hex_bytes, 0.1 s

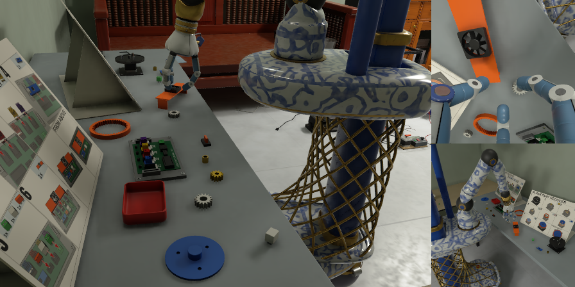R -105 346 1025, -20 98 -3, 50 8 -86, 43, tips 0 -30 147, 25 14 147, -26 15 146. Base. Camera 427, 1 46 89, 100 -3 0

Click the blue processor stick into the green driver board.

8A970680583081573CB2C800800800800800800800800800800800800
